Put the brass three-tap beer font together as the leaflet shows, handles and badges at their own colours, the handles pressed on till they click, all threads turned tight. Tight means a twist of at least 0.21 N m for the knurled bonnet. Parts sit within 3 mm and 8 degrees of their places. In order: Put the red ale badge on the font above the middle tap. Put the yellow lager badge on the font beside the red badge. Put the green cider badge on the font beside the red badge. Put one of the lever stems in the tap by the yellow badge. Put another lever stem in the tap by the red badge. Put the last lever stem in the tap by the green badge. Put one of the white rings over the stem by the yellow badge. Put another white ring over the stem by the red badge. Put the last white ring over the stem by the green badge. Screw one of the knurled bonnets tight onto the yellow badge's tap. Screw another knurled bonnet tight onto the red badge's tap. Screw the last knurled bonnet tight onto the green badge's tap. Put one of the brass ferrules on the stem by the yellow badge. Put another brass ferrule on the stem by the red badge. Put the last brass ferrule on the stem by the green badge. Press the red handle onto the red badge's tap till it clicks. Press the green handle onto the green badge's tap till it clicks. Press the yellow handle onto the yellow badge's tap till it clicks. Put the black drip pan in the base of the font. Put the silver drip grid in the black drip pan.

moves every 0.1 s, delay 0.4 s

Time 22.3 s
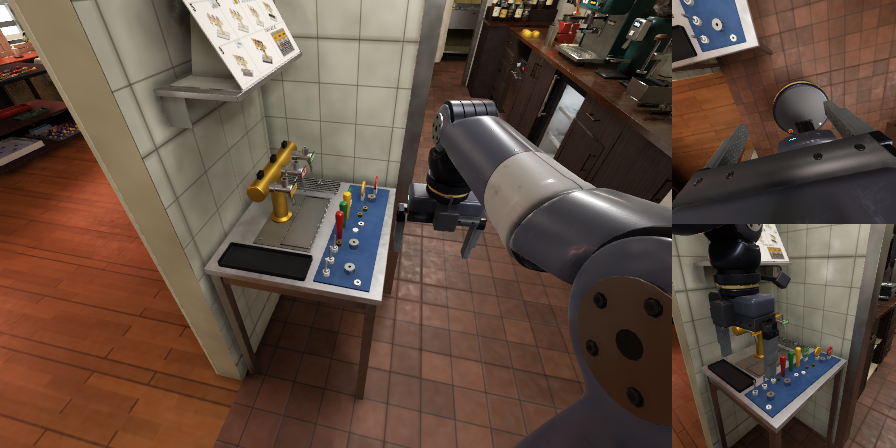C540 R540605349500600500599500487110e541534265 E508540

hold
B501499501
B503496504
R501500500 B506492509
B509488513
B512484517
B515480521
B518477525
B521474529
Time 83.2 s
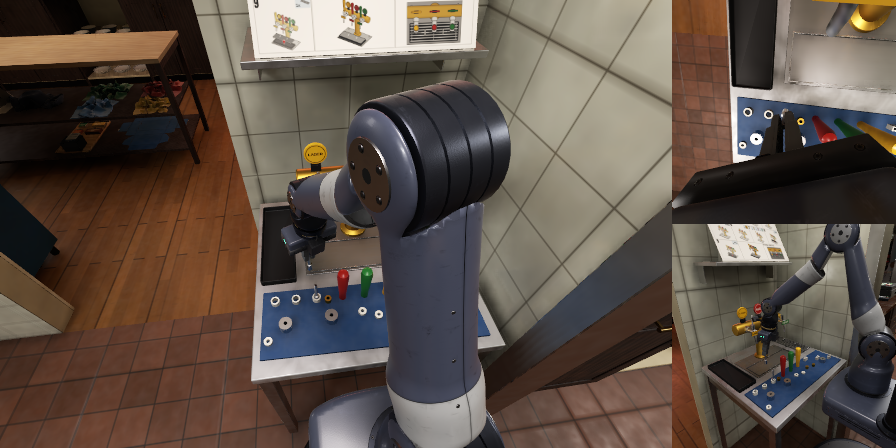C548 R483651362491598515588501547006e518537296 E492547

R525459524500507500500
R524460524500508500500
R524461524500508499500
R525468524500508499500
R526476525500508500500
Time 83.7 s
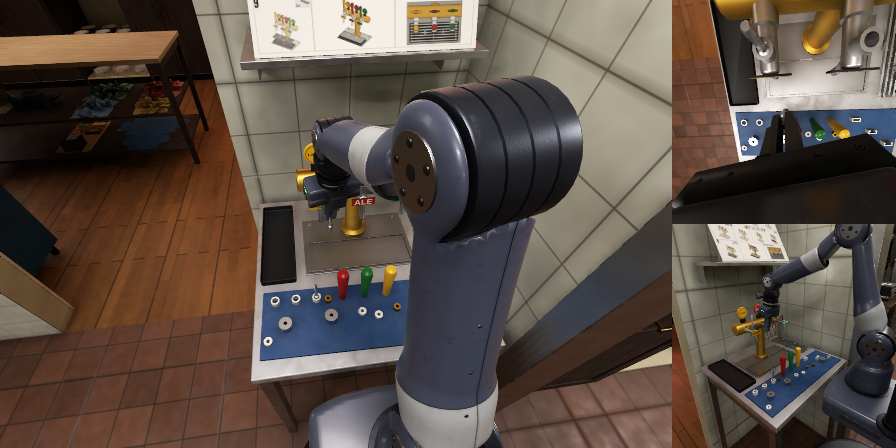C548 R495631374493598517593500535006e523536293 E492547

R525488527500508500500
R521500527500507500500
R512504521
R505502513501501500500
R501500506
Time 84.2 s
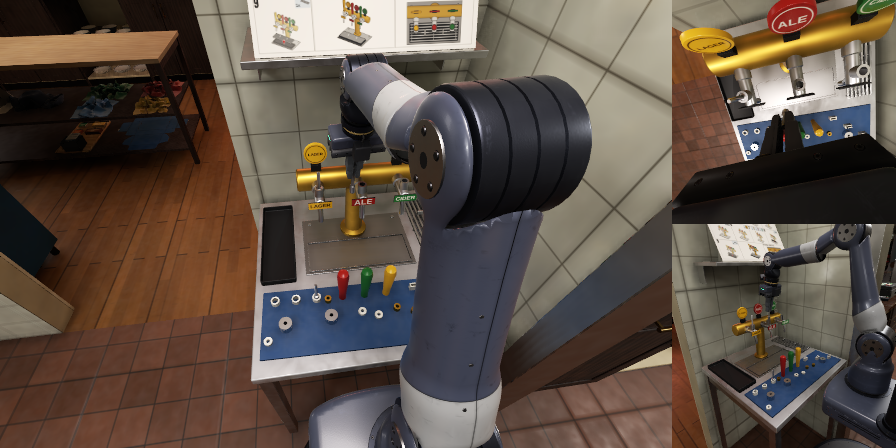C548 R508613388496599517598500521006e526537297 E492547

R500500501
hold
hold
hold
hold
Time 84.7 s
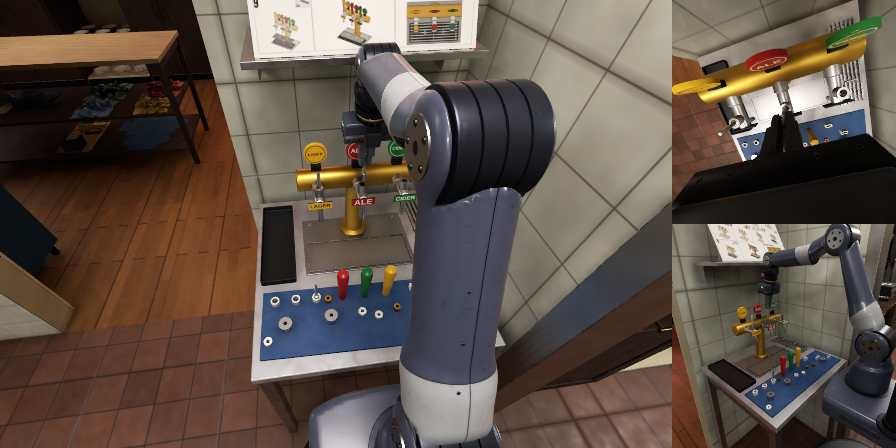C548 R513613398497598517599500515006e527540306 E492547

hold
R500499499
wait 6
R500503499
R500506499
R501508499
R501509498
R501508498
R500505499
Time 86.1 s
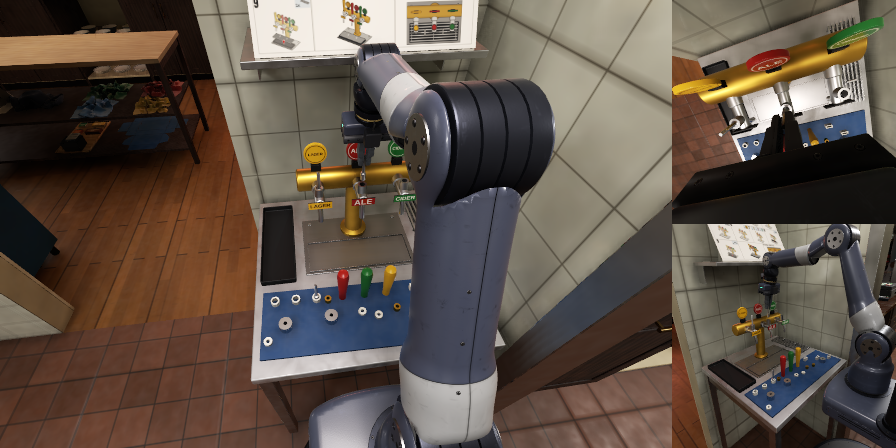C548 R513614398497598517599500515006e527541306 E492547

hold
hold
hold
R501502499
R501504499
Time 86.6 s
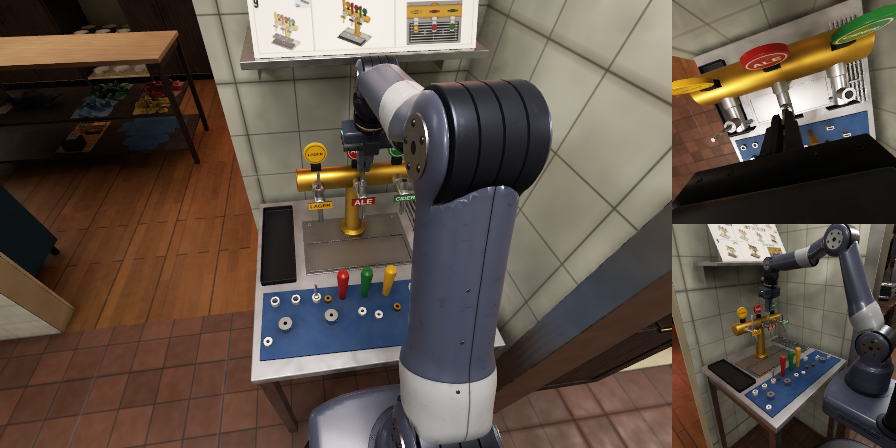C548 R513618398497598518599500515006e527541306 E492547

R501507499
R500508499
R500506499
R500503499
hold
hold
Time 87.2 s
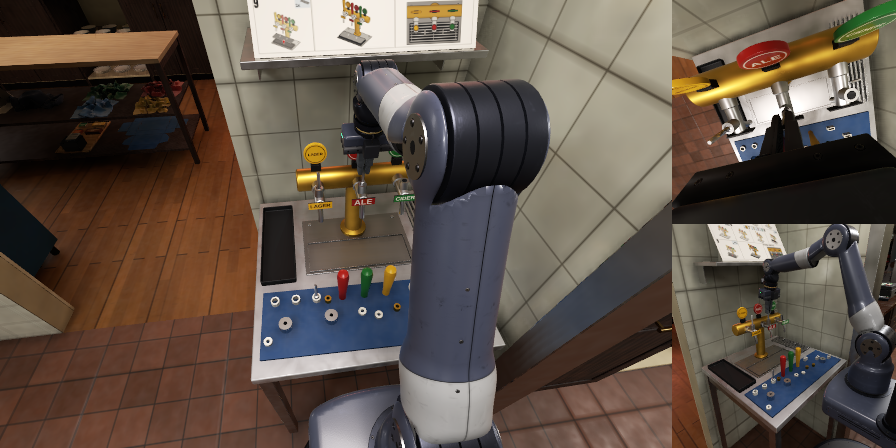C548 R513620398497598518599500515006e527541307 E492547

hold
R501500499500500500518
hold
hold
hold
hold
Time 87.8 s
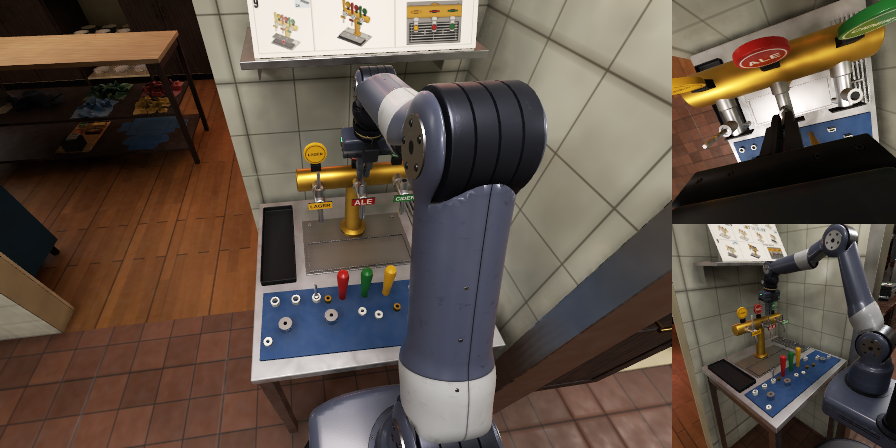C548 R513622398497598517599500515006e527541307 E492547

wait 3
R501498493
R502498485
R500500475501499500500
R497506469500498500500
R490516467500495500500
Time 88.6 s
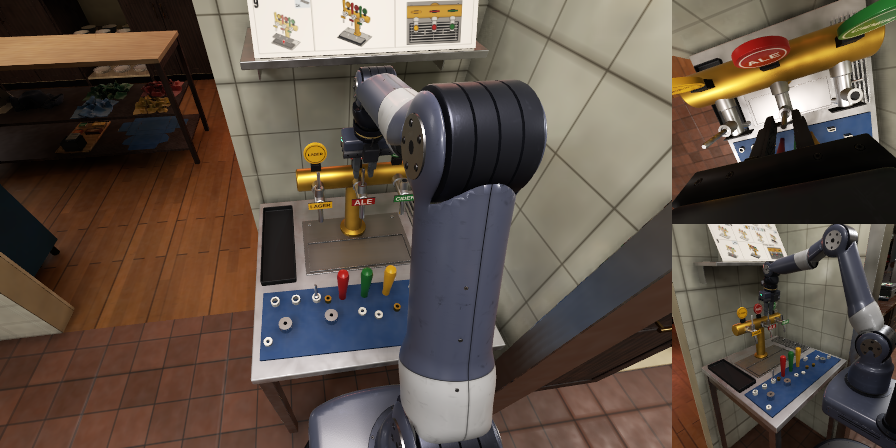C548 R513622398497598517599500515024e527541307 E492547

R483526467500493500500
R478532468500493500500
R477534469499492500500
R478533470500492500500
R477535469500492501500
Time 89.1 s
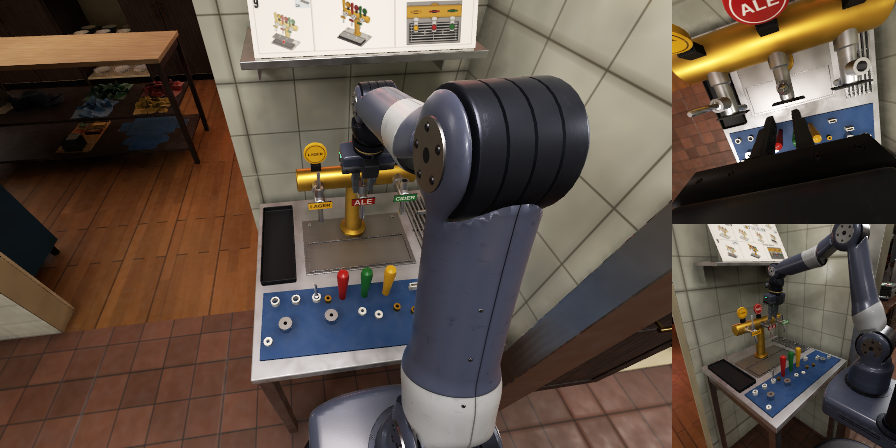C548 R510627383497598518598500520024e526536296 E492547

R477534469500492501500
R477534470499492500500
R477534470499492500500
R478534470500492500500
R481532474500493501500
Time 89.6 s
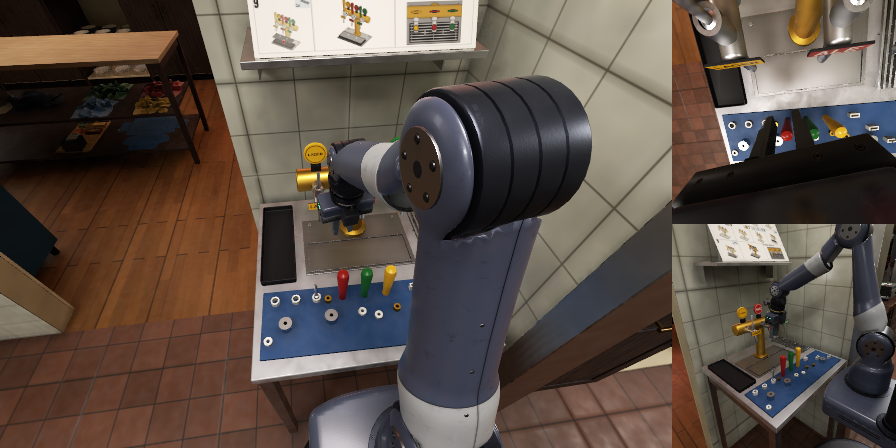C548 R499644368494598517595500532024e523536294 E492547

R485528480500495501500
R491521489500497500500
R497513496
R500506499
hold
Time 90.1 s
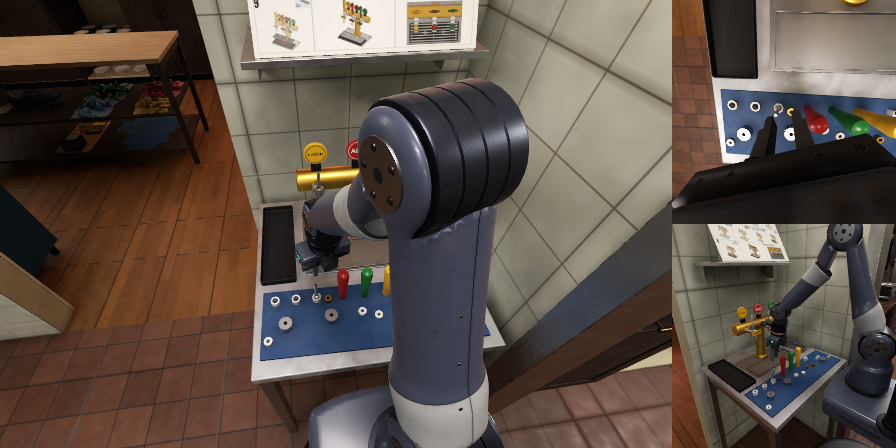C548 R488662353492598516589500546024e516538297 E492547

hold
hold
hold
R501499501
hold
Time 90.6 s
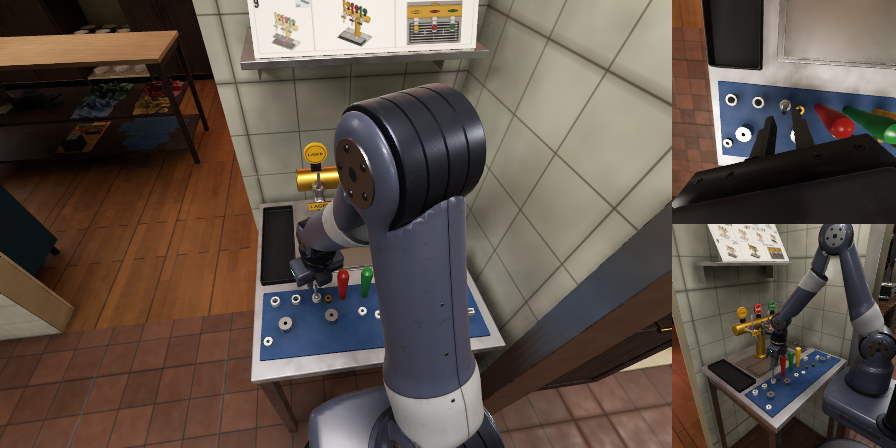C548 R485669350492598516588500548024e512541301 E492547

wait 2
R501504501
R500510502
R499517503
R499520503
R500516502
R500509501
